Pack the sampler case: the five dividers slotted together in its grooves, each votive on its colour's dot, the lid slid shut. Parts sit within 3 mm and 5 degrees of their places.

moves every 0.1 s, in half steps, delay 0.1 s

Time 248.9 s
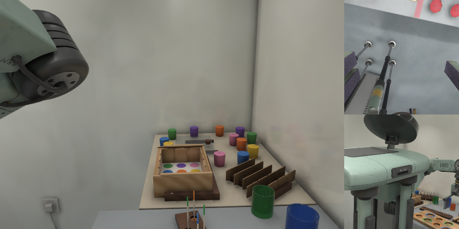C515 R440538252500600500518500402120e460499337

hold
B502502501
B506506503
B513512507
B519519510
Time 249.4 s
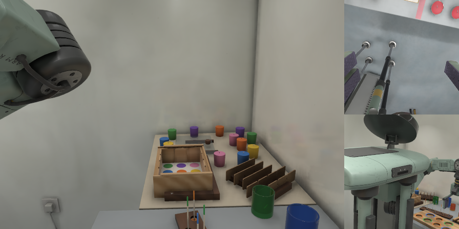C515 R442538255500600500519500402120e462499341

B526525513
B530529515
B535534518
B539538520
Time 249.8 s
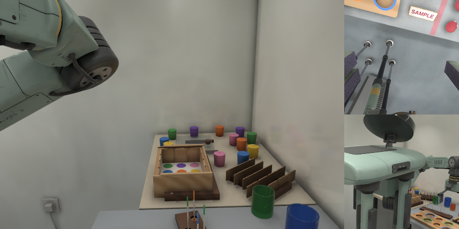C515 R453539274500600500523500403120e470499361

B542541522
B543542522
B544543523
B544544523
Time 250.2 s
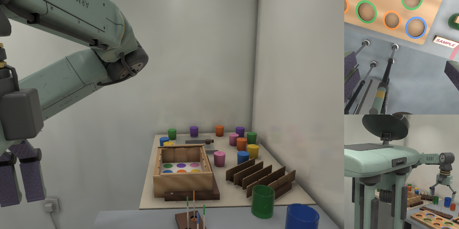C515 R469538304500600500529500404120e480499391

B543543522
B540540521
B538537520
B534533518
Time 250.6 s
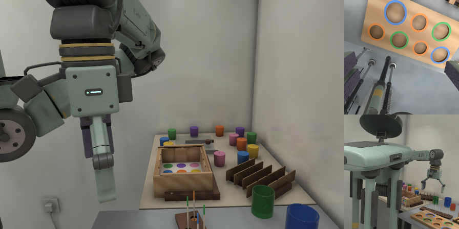C515 R482538333500600500535500406120e487499420

B530529516
B525524513
B519518509
B512512506
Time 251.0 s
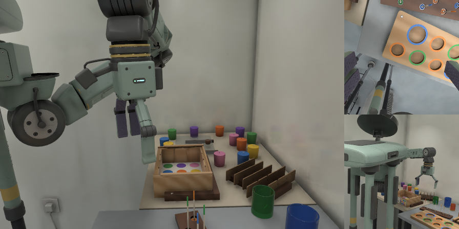C515 R490539353500600500539500408120e491499439

hold
hold
hold
hold
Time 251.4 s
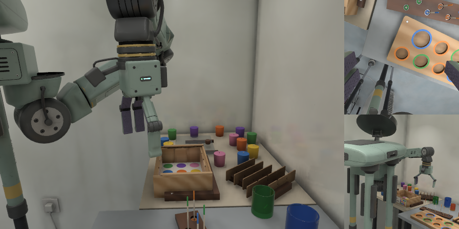C515 R490538353500600500539500408120e492499441

hold
hold
hold
R522500513500498500460
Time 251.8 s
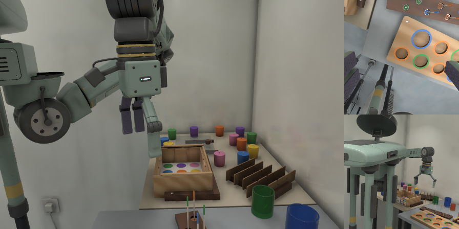C515 R490538353500600500539500408120e492499441

R548500530500496500460
R577500546500492500460
R596500556500490500460
R605500563500488500460
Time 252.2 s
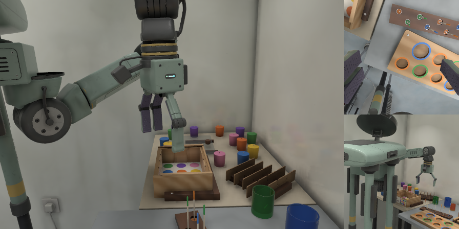C515 R505538362499600500544500410103e490504447

R607500564500488498460e473492526
R607504564502490498460e474482520
R605506563502490498460e489496510
R605522561500488498460
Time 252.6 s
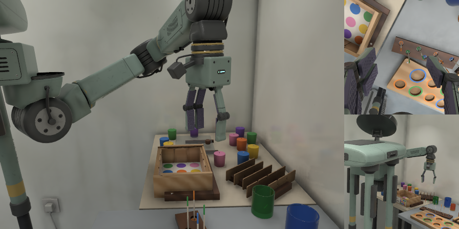C515 R528539375499600500551500414066e487504451

R598542558500488498460
R587566551502490498465
R574584543502494498500
R559590533502496498500
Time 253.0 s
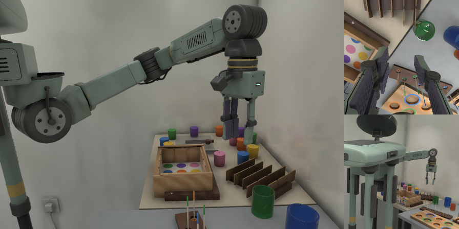C515 R548554387499600500557500418025e489512452

R546588526500496498500
R530564516
R517542510500498498500
R508520503
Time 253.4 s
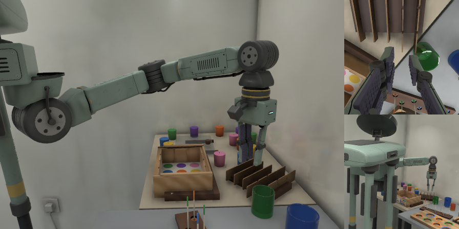C515 R554566390499600499559500419022e490519453

R504510501
hold
hold
hold
R522512515500500500495
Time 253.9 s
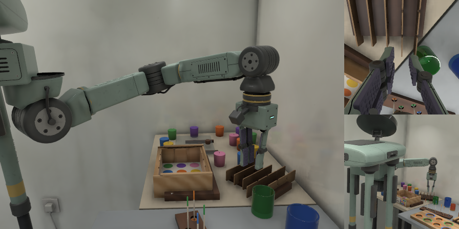C515 R554567390500600500559500419022e491520453

R545526532
R558538543500502500500
R560542544
R545544534
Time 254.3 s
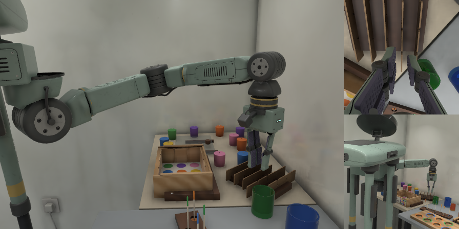C515 R564573397500600500558500419017e493523451

R527544519
R511540507
R502536502502500498483
R500522500
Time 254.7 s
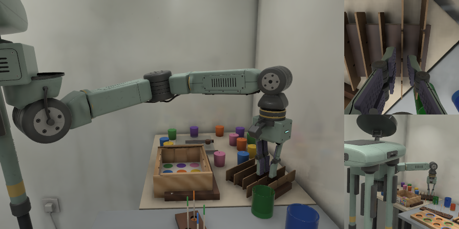C515 R569582400500600500558500419017e494528451

hold
R500500500500500500500
hold
hold
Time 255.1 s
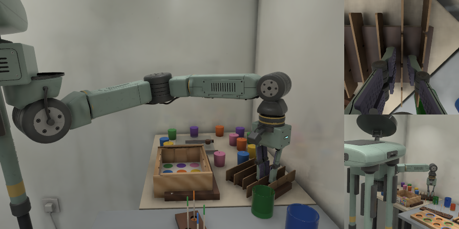C515 R569584400500600500558500419014e494528451

hold
hold
hold
hold
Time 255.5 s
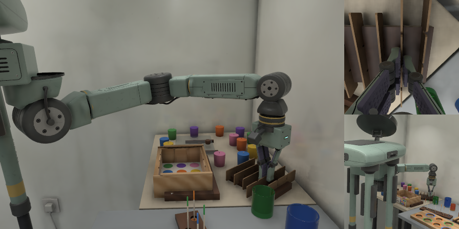C515 R569584400500600500558500419002e494528451

R500494500
R500470500
R500442500
R498422500
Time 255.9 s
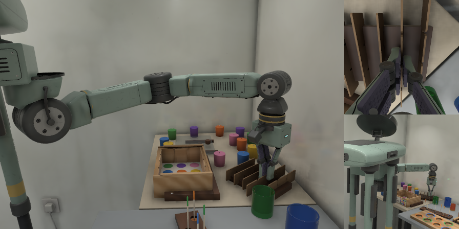C515 R569580400500600500558500419002e494525450

R494418501500498500500
R478436505500490500500
R457462512502478500500
R424478522502462500500
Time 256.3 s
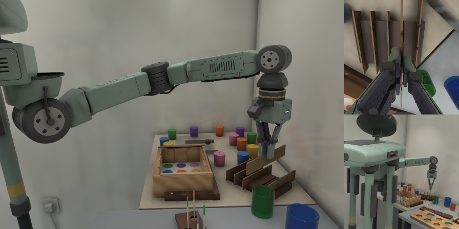C515 R565565401501600500562500422002e490518453

R397486530502450500500
R379490534502442500500
R374492535504438499500
R372492535504436501500
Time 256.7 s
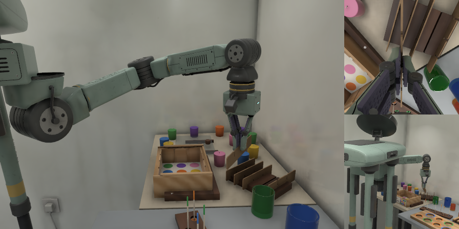C515 R541562409503600504589499454002e473514467

R374492535502438502500
R391494531502446502500
R414498523502458502500
R444508516502470502500
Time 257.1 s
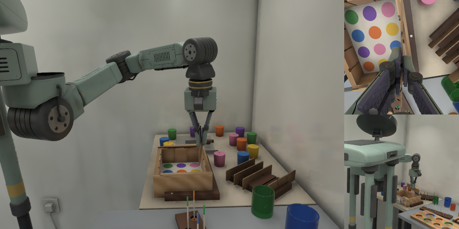C515 R518561415501600506600499491002e455509475

R469518510500484502500e477510511
R486516504
R496506501500498500500
R500500500
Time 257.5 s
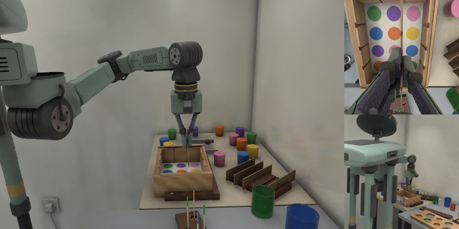C515 R514563416500600507600500498002e451511477

hold
R500502502
R503510504
R504520503
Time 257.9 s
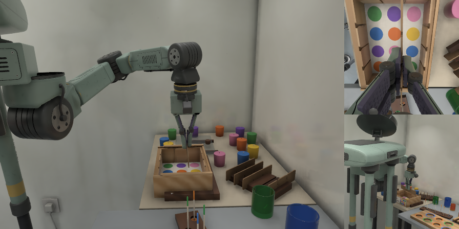C515 R514564417500600507600500499002e451511477

R507526505
R504526503
R502518502
R502510500
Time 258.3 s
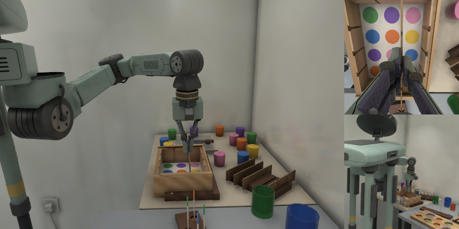C515 R515569418500600507600500499002e452513478

R502506498498500500500
R500506498494500501500
R500508500492500499500
R500512502490500499500
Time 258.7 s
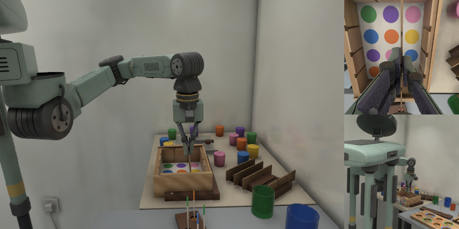C515 R515570417500600504600500499002e451515479

R500516502492500501500
R500522502
R500532500498500500500
R500538500
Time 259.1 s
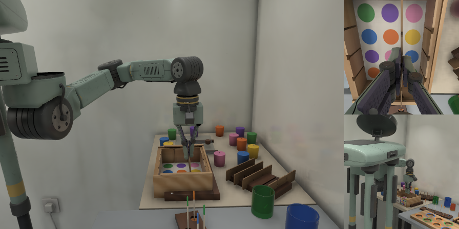C515 R515574418500600500600500499002e450519480

R500542500
R500542500
R500534500
R500524500
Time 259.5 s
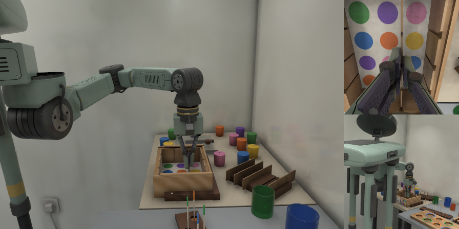C515 R515582418500600500600500499002e450523480

R500514500
hold
hold
R500500500
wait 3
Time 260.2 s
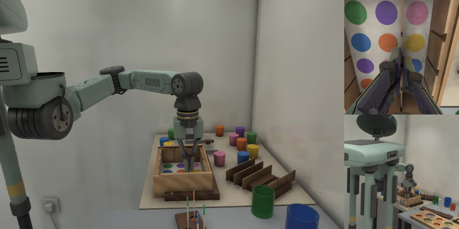C515 R515583418500600500600500499002e450523480

R500500500500500500510
R500500500500500500507
hold
hold
R500498500
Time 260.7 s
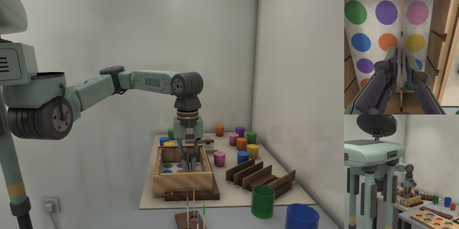C515 R515583418500600500600500499013e450523480

R500478500
R500450500500500500509
R502438498
R509438493500502500500
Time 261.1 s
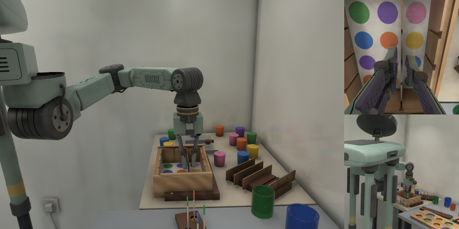C515 R515576418500600500600500499015e449519480

R528454480500516500500
R552476463500532500500
R577494443500548500500
R598500431500560500500
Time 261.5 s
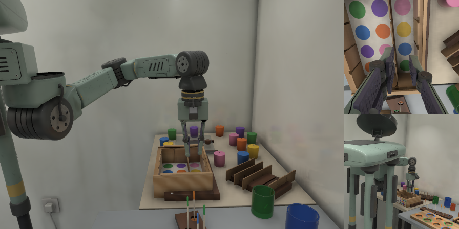C515 R523568412500600500599500483022e462517474

R607500423500566500500
R611498421502566498500
R607500423502564498500
R599500428500560498500
